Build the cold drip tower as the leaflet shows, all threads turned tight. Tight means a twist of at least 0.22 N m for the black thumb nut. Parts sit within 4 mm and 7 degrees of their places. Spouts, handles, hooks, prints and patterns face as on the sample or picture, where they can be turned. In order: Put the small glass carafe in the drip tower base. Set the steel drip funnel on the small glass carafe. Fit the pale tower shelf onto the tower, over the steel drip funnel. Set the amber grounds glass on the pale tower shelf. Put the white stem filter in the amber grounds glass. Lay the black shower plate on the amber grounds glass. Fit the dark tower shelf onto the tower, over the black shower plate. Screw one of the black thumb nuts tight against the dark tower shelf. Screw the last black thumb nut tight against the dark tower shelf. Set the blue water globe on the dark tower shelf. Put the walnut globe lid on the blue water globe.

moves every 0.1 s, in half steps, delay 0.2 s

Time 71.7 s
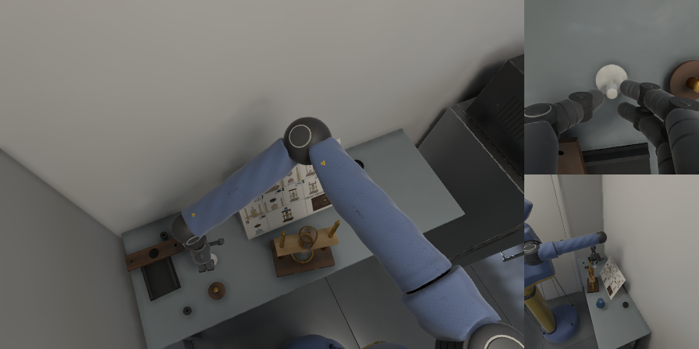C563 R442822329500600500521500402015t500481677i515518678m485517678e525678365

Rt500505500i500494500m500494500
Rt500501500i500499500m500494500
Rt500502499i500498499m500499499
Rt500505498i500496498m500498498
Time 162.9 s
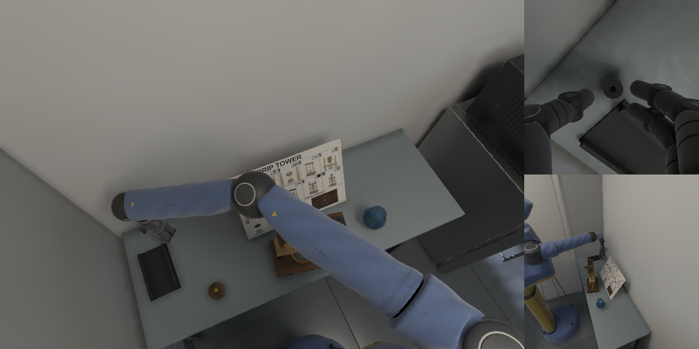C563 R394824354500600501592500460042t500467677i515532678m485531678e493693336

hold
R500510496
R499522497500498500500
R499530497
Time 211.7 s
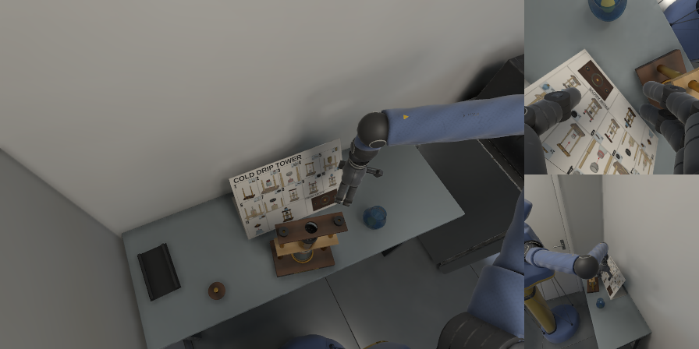C563 R573772378500600500469500405074t500451677i515547678m485547678e676654363

R583558482e584578449
R583558477
R582556472
R577552468
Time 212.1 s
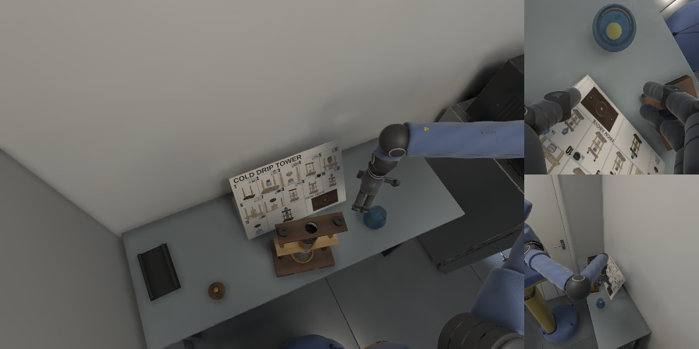C563 R591786375500600500469500405074t500451677i515548678m485547678e693670353

R562546470
R542536479
R521518490
R506504494
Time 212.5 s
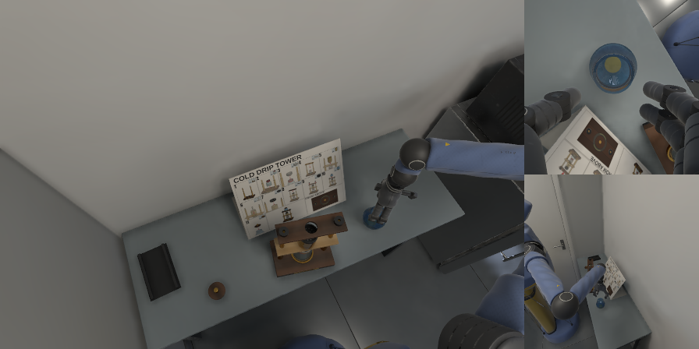C563 R606797370500600500469500405074t500451677i515548678m485547678e705679342

hold
hold
R501510498
R501526498
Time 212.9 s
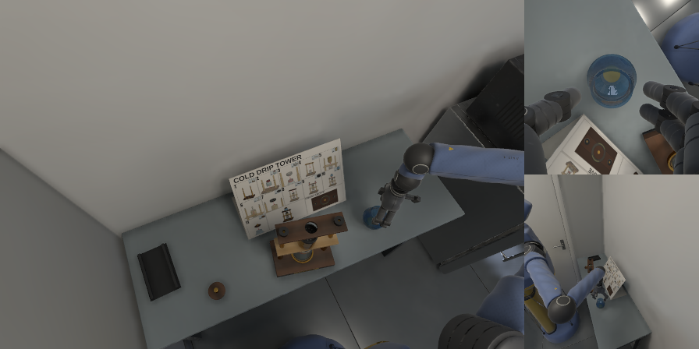C563 R608799369500600500469500405074t500451677i515548678m485547678e705680341

R499534497
R499534497500498500500
R499528497
R499520497
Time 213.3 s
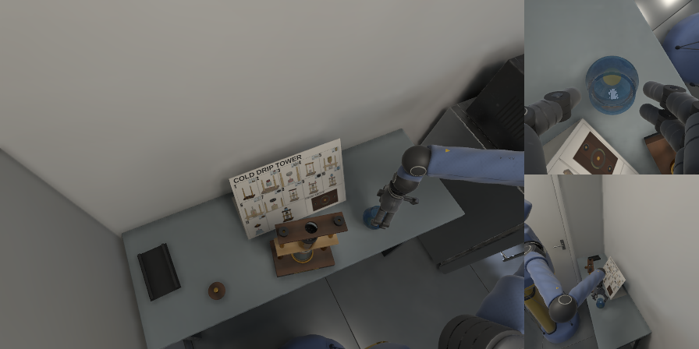C563 R608805369500600500469500405074t500451677i515548678m485547678e704680343

R498510496
R500500496
hold
hold
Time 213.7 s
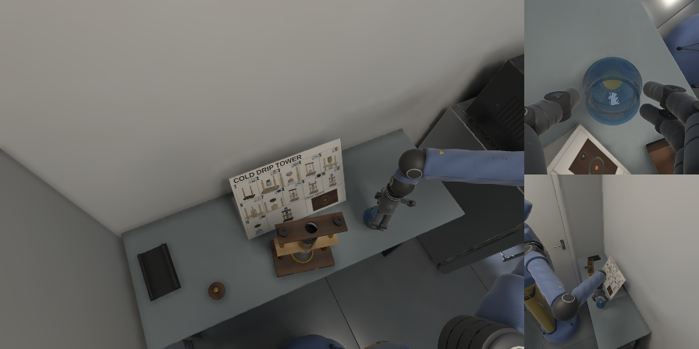C563 R608810369500600500469500405074t500451677i515548678m485547678e703680344

Rt500504500i500496500m500496500
Rt500505500i500495500m500495500
Rt500505500i500495500
Rt500505500i500495500m500495500
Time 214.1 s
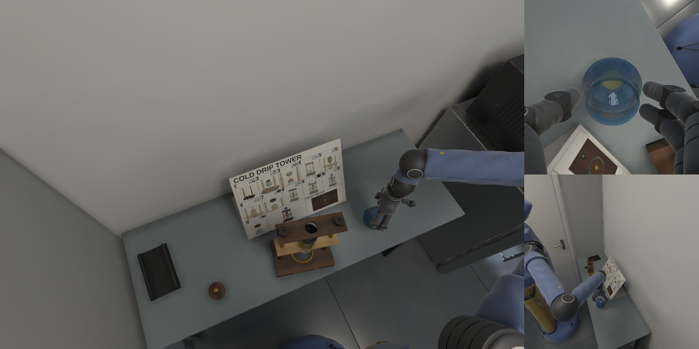C563 R608809369500600500469500405069t500454677i515545678m485545678e703680344

R499496497t500505500i500495500m500495500
Rt500505500i500495500m500495500
Rt500505500i500495500m500495500
Rt500501500i500495500m500500501
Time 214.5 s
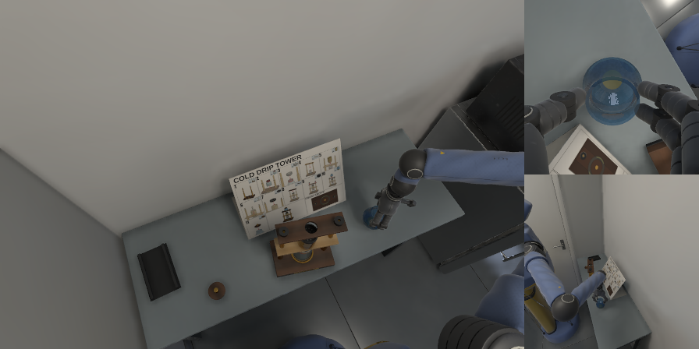C563 R608809369500600500469500405057t500460677i515539678m485539678e703680344

Rt500505499i500497499m500497500
Rt500513497i500492498m500491498
Rt500520495i500486497m500485497
Rt500520495i500485497m500485497
Rt500521495i500483497m500484497
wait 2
R495480497e511508490
R488460497
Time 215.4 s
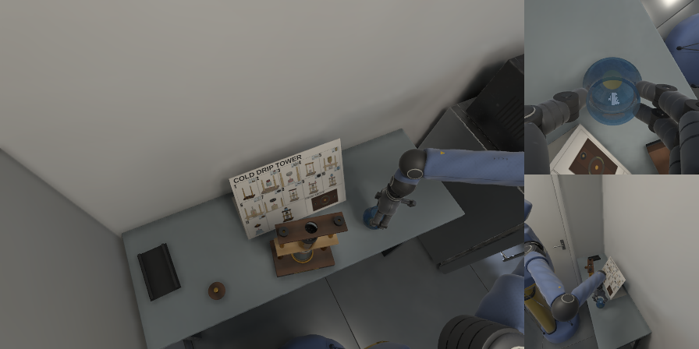C563 R608809369500600500469500405053t500462676i515538678m485538678e703680344

R468442494
R449426491
R437420491e470484533
R432416495500500500500e465484532
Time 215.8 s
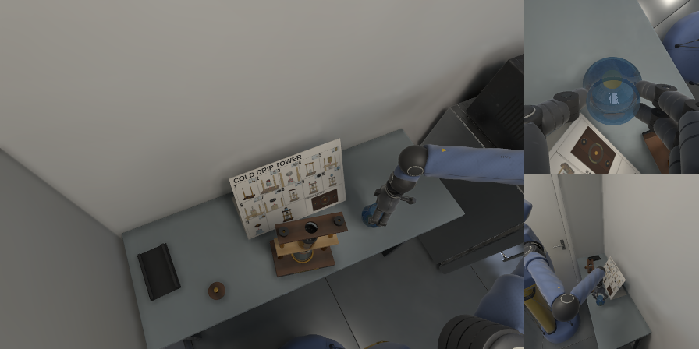C563 R604801369500600500469500405053t500462676i515538678m485538678e703680344

R432412495e461472535
R433410500e456462536
R438410501e455458533
R440410502e455458530
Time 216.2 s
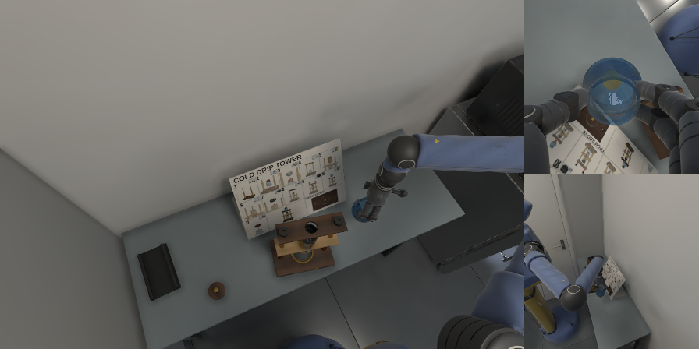C563 R590783368500600501469501405053t500462676i515538678m485538678e694675352

R441408503e458452525
R443406504e457444523
R443406504e455434519
R444408502e451424514
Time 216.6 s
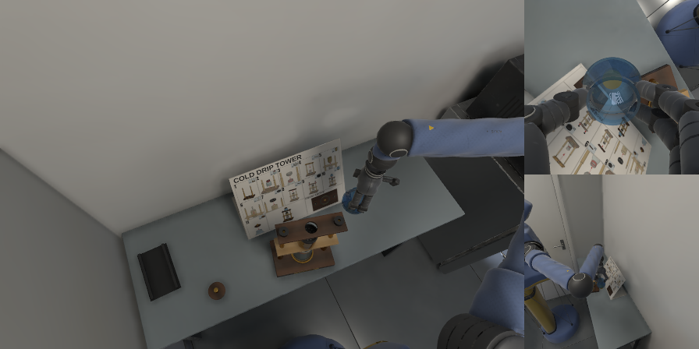C563 R576761370500600501469501405053t500462676i515538678m485538678e681661361

R443408497e454422509
R442406494e454426506
R441410488e452434505
R440414479e451432502
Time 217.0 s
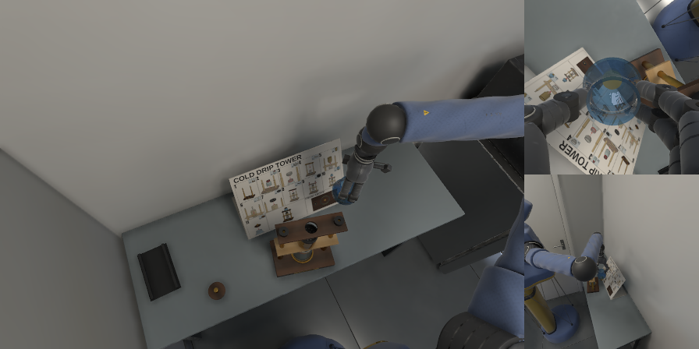C563 R564742370500600501469501405053t500462676i515538678m485538678e669643364

R437420465e446410492
R437428450e442386475
R439440433e444396472
R443454419e450430482
